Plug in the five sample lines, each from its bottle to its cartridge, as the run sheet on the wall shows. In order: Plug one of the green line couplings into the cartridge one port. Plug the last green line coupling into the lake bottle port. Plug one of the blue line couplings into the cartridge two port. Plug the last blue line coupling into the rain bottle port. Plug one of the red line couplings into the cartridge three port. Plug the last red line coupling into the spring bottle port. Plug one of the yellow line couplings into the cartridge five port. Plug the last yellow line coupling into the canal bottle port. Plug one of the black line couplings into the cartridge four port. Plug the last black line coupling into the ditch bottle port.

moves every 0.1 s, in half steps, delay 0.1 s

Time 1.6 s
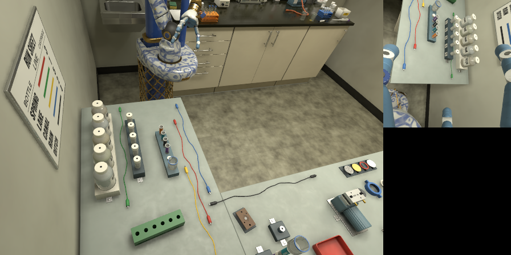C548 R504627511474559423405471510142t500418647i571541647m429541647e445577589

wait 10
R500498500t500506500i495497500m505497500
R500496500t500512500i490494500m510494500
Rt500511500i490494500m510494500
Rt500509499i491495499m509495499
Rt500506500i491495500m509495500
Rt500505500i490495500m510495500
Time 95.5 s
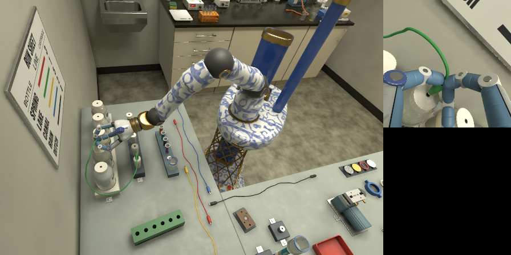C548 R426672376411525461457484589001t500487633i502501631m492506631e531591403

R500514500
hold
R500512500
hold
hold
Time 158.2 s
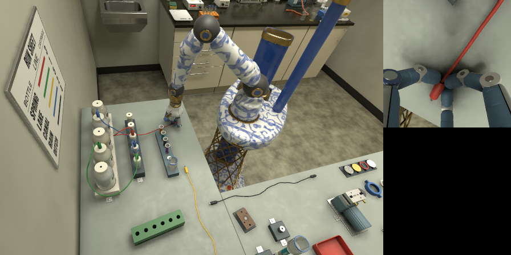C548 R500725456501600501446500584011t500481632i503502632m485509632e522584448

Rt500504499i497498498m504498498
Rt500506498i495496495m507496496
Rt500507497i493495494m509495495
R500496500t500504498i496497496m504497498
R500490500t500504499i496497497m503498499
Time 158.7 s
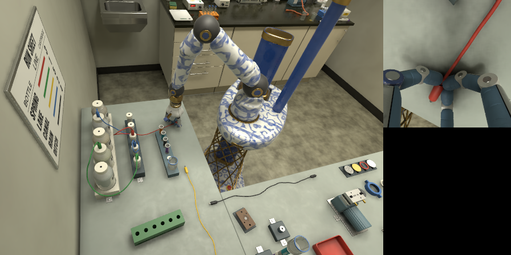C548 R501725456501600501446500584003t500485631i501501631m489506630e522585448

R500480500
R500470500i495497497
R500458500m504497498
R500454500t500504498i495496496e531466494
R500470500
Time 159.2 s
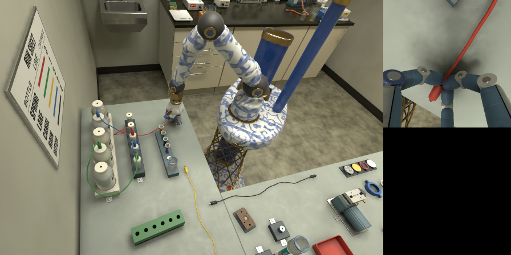C548 R501719456501600501446500584003t500485632i501501631m489507631e526580446

R500488500t500505498i494496496
Ri493495495m505497497
Rt500506497i492495494m506496496
Rt500507496i491495493m507496495
hold
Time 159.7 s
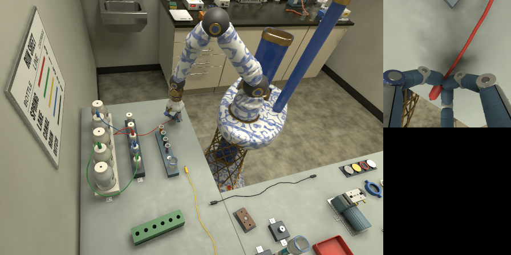C548 R501715456501600501446500584001t500486632i500500632m490506631e529577446

Ri492495493m507496496
hold
hold
hold
Ri491495493
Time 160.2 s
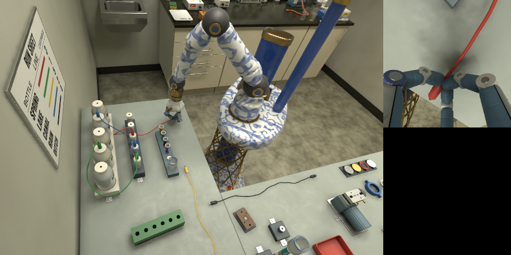C548 R501715456501600501446500584000t500487632i500500632m490506631e529577446

hold
hold
hold
hold
hold
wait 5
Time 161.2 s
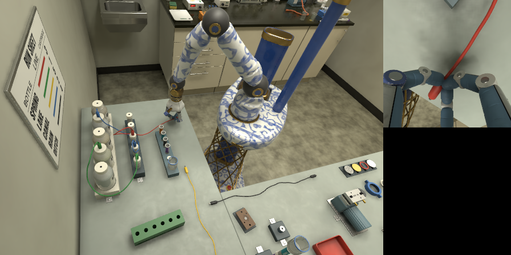C548 R501715456501600501446500584000t500487632i500500632m490506631e529577446

hold
hold
hold
hold
hold
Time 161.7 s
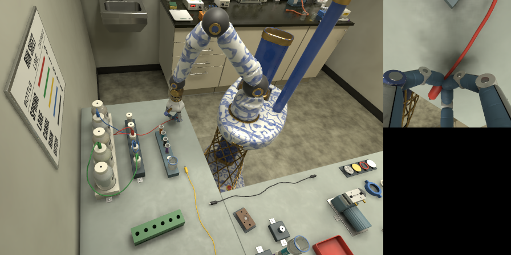C548 R501715456501600501446500584000t500487632i500500632m490506631e529577446

hold
hold
Rm507496495
hold
hold
hold
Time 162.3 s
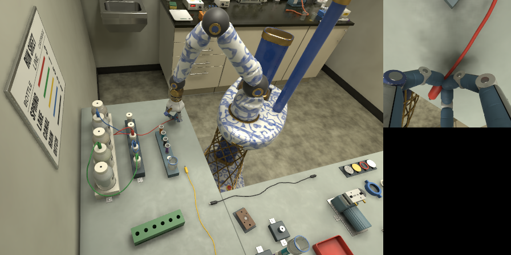C548 R501715456501600501446500584000t500487632i500500632m490506631e529577446

hold
hold
hold
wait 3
R500492500
R499452501497500506500
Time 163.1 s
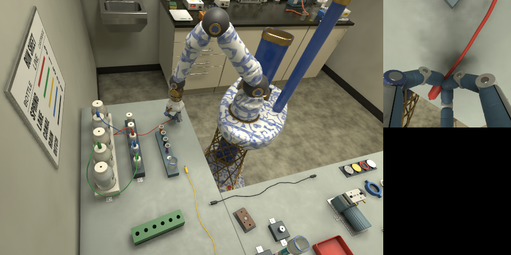C548 R501715456501600501446500584000t500487632i500500632m490506631e529577446

R496410504493502513500
R492382509489504520500
R486376511489504523500
R476376507488504524500
R463382500488506527500
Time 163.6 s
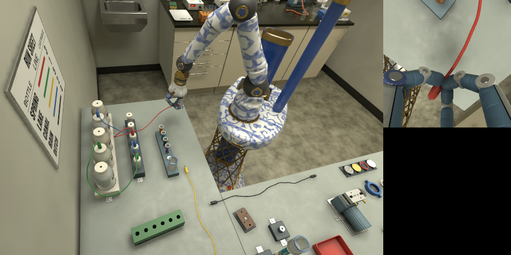C548 R498689458486599494448498585000t500487632i500500632m490506631e549562449

R443390489488508527500
R426402478490508527500
R412416470490508527500
R405424463489508528500
R402430460490508530500
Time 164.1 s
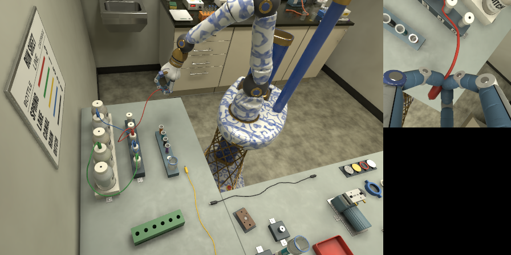C548 R480663453462591486455494589000t500487632i500500632m490506631e567556448

R401432459490508530500
R402434454490508530500
R406436447493508530500
R416442429493506530500
R428452410492504531500
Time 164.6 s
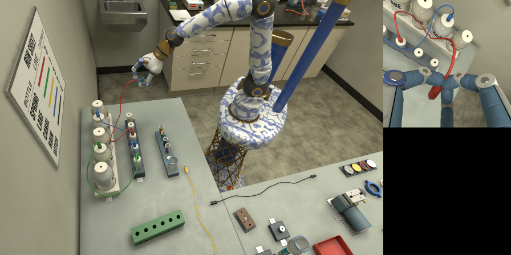C548 R454645440439578484463490592000t500487632i500500632m490506631e564557446

R451466393490504530500
R472478383490502530500
R489490386490500527500
R496494398493500524500e476510527
R496492398490498524500e466514517
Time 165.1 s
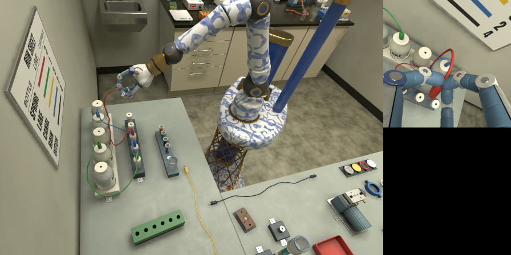C548 R445639413422559480467489594000t500487632i500500632m490506631e560558446

R496500381486492526500t500505497i492496494m506496496
R490510376480488526500t500506497i492495493m507496496
R486524377478484526500i491495493
R480540380476482524500
R475556389473480524500t500506496m508496495
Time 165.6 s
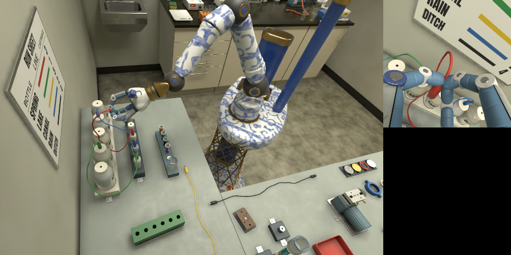C548 R442641382414537465461495592000t500487632i500500632m490506631e544566450

R469570397473482524500
R465584407476486524500
R468592421480488523500
R475588448487494516500
R484570473
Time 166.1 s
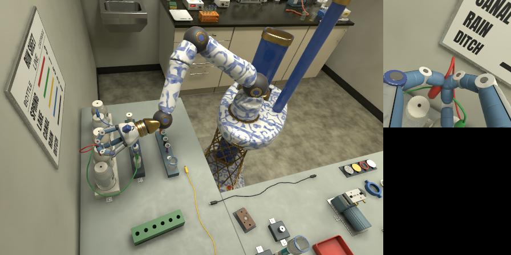C548 R434659358414512450450505587000t500488632i500500632m490506631e514596447

R494538489500498503500
Rt500505498i494497495m505497497
Rt500504498
hold
hold
Re511476469
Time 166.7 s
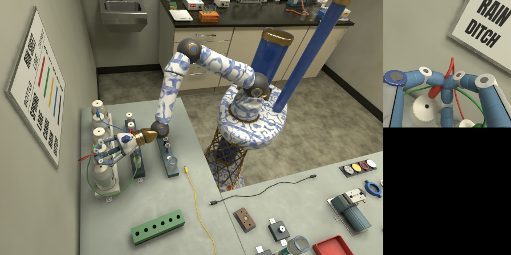C548 R433666356414509449449504586000t500488632i500500632m490506631e509606444

R499500501e522458443
Rt500505497m506497496e529452430
Re532460428
R499498501500502500500i493496494m507496496e535466427
Rt500506496i492495492m508496495e535472427
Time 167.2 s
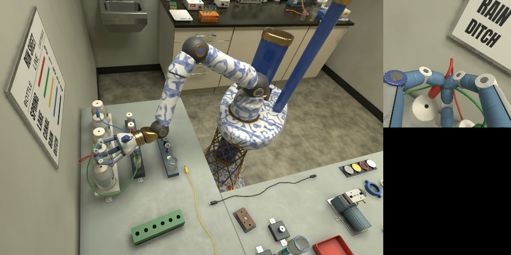C548 R432666356415509448449504586000t500488632i500500632m490506631e514598432

Ri492496493m507496495e535478430
Rt500505497i493496494m506497496e529486445
hold
Rt500504498i494496495m505497497
R500500503
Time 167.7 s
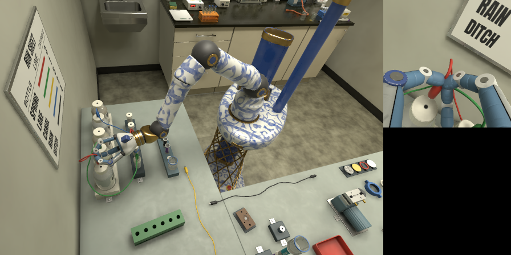C548 R433666355415509449449504586000t500488632i500500632m490506631e521593418

hold
hold
R500508500503502500500
R500520503507500501500
R501522501507500501500
R501518501
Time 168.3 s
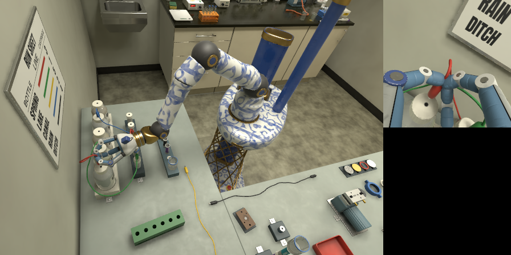C548 R433668356414510450450502586000t500488632i500500632m490506632e521594417

R500514500
R500514500
R500514500
R500514500
R500512500t500505497i493496494m506496496
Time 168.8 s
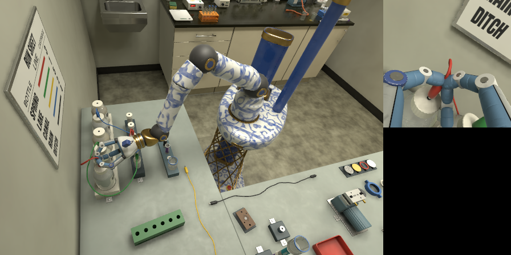C548 R432671356414510450450501586000t500488632i500500632m490506632e520596416

Rt500506496i492496493m507496495
Rt500507496i491495492m508495495
hold
R500508500i490494491m509495494
R500514500t500514490i483490481m517490485
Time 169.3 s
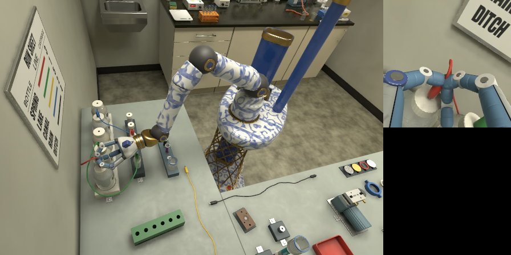C548 R432672356414510450450501586000t500488632i500500632m490505631e519597416

R500524500t500520484i476486469m524486475
R500528500t500521483i475486468m525486474
R500530500
R499526501
hold
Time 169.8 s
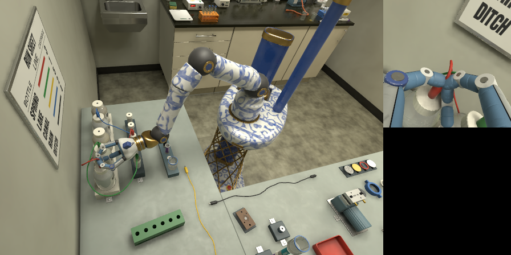C548 R433673356414509450450501586000t500490631i500500632m492505631e518599415

R501524501
hold
R500520500
R500516500
R499512501
R499508501
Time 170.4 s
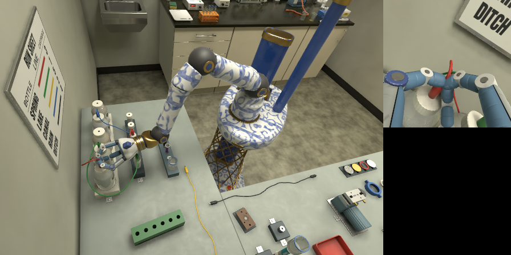C548 R433673356414510450450501586000t500490631i500500632m492505631e519598416

R499502501
R499498501
hold
Ri476486470m524486475
R500500500t500516488i479488476m520488480
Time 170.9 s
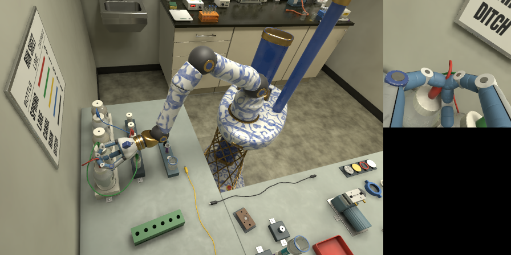C548 R433673356414511450450501586000t500490631i500500632m492505631e519598416

Rt500514490i481489480m518489484
Rm518489483
hold
R500500500
Rt500510492i487492485m514492487
R500498500t500499498i503502496m502498496
R501496501t500489502i517510500m491505500
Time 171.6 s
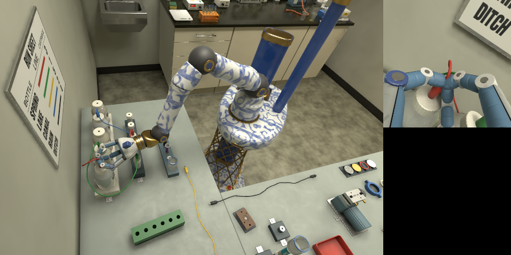C548 R433673356414511450450501586000t500490631i500500632m492505631e519597416

R507492504t500487503i521512502m489506502
R519484513t500489502i520511502
R534482519t500495500i510505501
R560486522513498496500t500500499i502501501
R582494519528496491500
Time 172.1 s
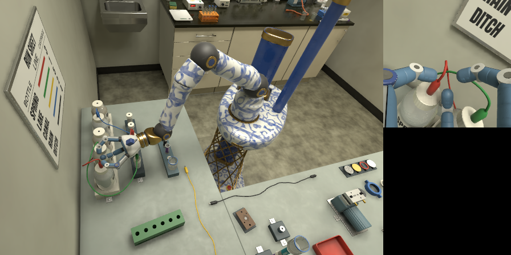C548 R437671358414511450450501586031t500476633i521512632m481511632e521594417

R601504512544492487500i498499500
R608514504555484481500
R610520502559476477500
R612520500559470474500
R610520499556464474500
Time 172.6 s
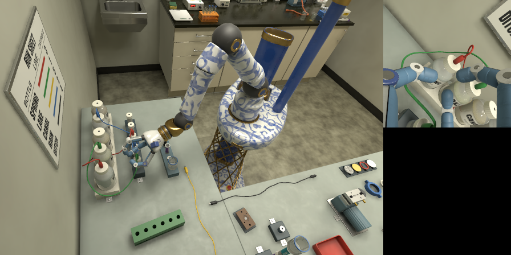C548 R462673361423540451439476576030t500477632i520511633m481512632e538576417

R607520499553460474500
R606522500552458475500
R607524499553456477500
R605530496555458478500
R602538496554458480500
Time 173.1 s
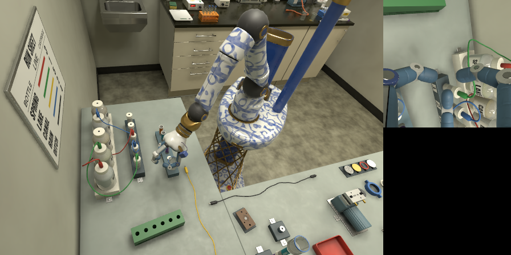C548 R491680361451576457413463534030t500477632i520511633m481512632e555565419

R600548495554460480500
R596556496556462480500
R592564495556460477500
R585572496552460473500
R564576498539466471500
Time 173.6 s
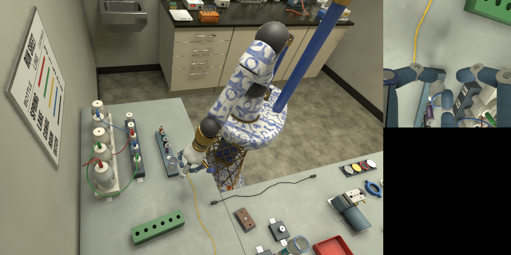C548 R517694361477597487404475485030t500477632i520511633m481512632e566568403

R541574498525474474500
R520552500514484483500
R507522501
hold
hold
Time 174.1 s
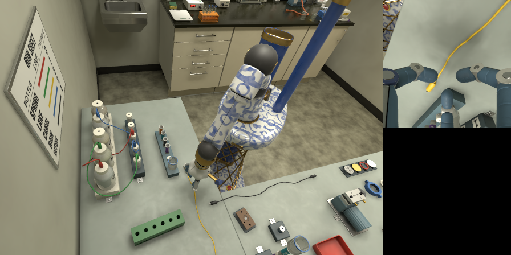C548 R527709361495600506407497462030t500477632i520511633m481512632e559578392

R496532496496498496500
R493562493490498493500
R493566493490498493500
R497550497491498494500
R500536500
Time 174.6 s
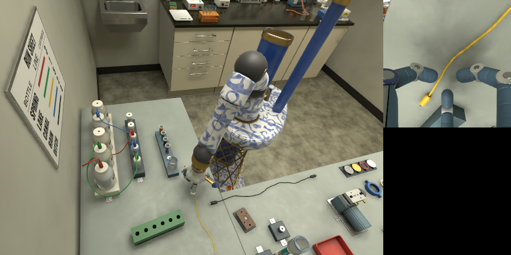C548 R526718360498600502408499461030t500477632i520511633m481512632e552584390

R500526500
R500514500
hold
R500500500
hold
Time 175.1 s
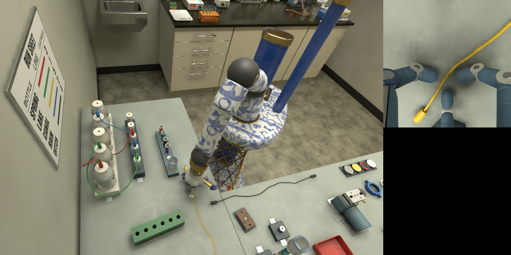C548 R526724360500600499408499461030t500477632i520511633m481512632e548588389

Rt500502500i498499500m502499500
Rt500504500i496498500m504497500
Rt500504500i496498500
Rt500504500i496498500m504497500
Rt500503500i496498500m504498500
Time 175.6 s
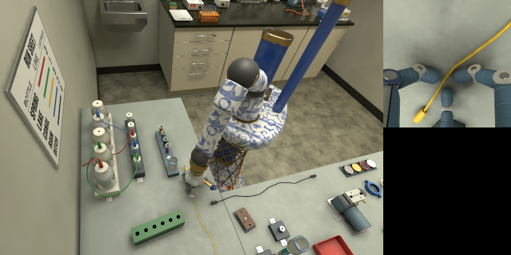C548 R526724360500600499408499461022t500481632i516509633m484509632e548589389

Rt500503500i496498500m504498500
Rt500504500i496497500m504498500
Rt500504500i496497500m504498500
Rt500504500i496497500m504498500
Rt500504500i495498500m504497500
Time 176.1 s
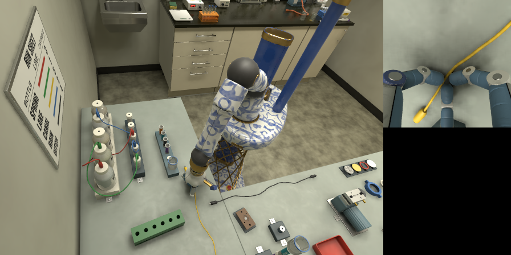C548 R526724360500600499408499461009t500487632i511506633m490506633e548589389

Rt500504500i495498500m504497500
Rt500504500i495498500m504497500
Rt500504501i495497500m505498500
Rt500505500i495497499m506497499
Rt500501499i498498498m502499498
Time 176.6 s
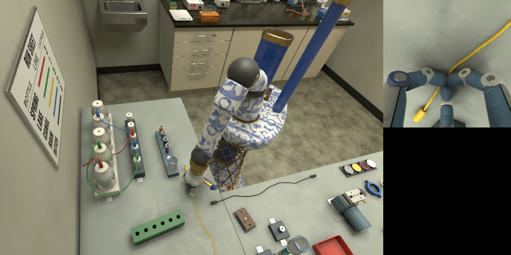C548 R526724360500600499408499461000t500491634i506504635m493504635e548588389

Rt500505497i493496495m507497495
Rt500507495i490494492m510494492
Rt500509494i488493490m513493490
hold
R500498500
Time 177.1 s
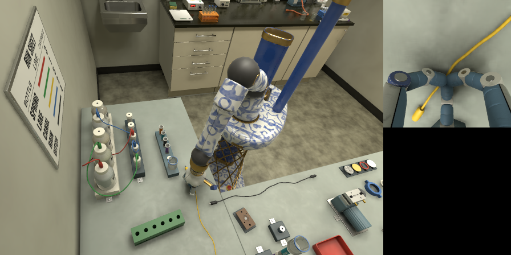C548 R526724360500600499408499461000t500491633i506504634m494503634e548588389

R500494500
R500482500
R500470500
R500462500
R501464501e504476521
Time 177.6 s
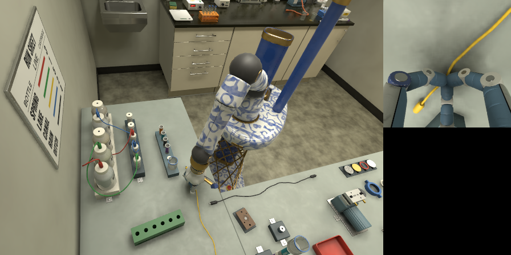C548 R526720360499600499408499461000t500491633i506504634m494503634e549586391

R500476500e499484516
Re500494506
hold
hold
hold
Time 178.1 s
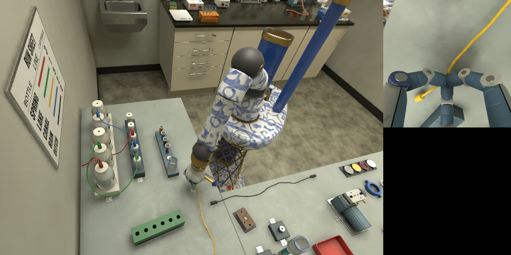C548 R526716360500600499408499461000t500491633i506504634m494503634e550582393

hold
hold
R527490487
R551484471
R560504458
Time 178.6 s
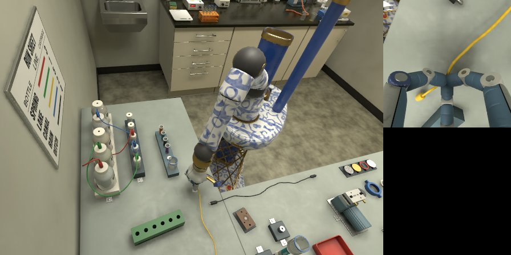C548 R530714358500600499408499461000t500491633i506504634m494503634e551582393

R553534454501500499500
R535548464
R520546480
R508526494
R503510497
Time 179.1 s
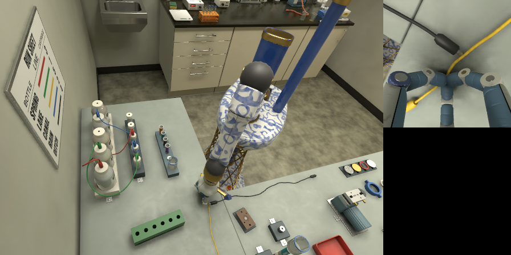C548 R540723350500600500408500461000t500491633i506504634m494503634e557588384

hold
hold
hold
hold
hold
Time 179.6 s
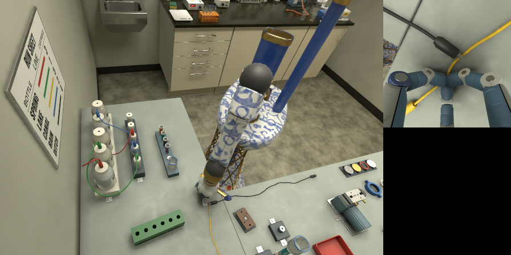C548 R540723350500600500408500461000t500491633i506504634m494503634e557589383

hold
hold
Rm511494491
Rt500501497i496497494m503498495
Rt500487500i511506498m489506498
Rt500478501i521512499m479512499
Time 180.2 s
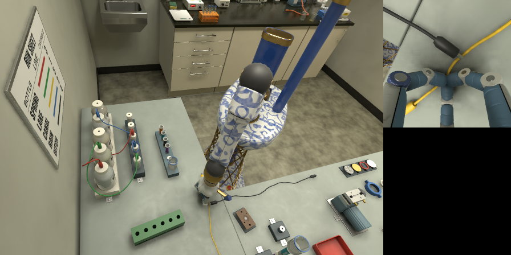C548 R540723350500600500408500461000t500491633i506504633m494503633e557589383

Rt500479502i521512501m479512501
hold
Rt500496499
hold
hold
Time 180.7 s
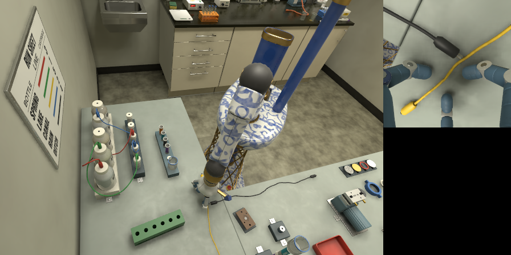C548 R540723350500600500408500461048t500468633i528516633m472516633e557589383

hold
R500488500t500505499i496498499m505498499
R500474500m505498499
R500460503m505498500
R499452510t500504500i496497500m504498500
R498442534501506501500t500505500i496498500m504498500
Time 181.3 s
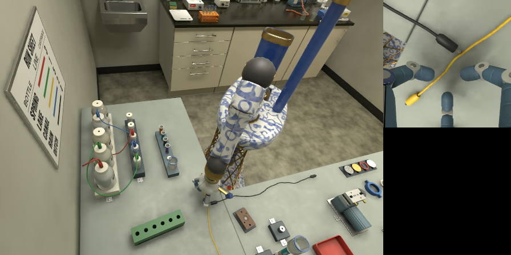C548 R540717350500600500408500461039t500473632i524514632m477514632e558585386

R495436562504514504500t500501500i498499500m501499500
R494444589507522504500t500505497i493496496m507496496
R491460601510528504500t500500501i498499500m501499500
R491496584509526506500t500502499i495497498m505497498
R495524557507518504500t500508496i488493493m511493493
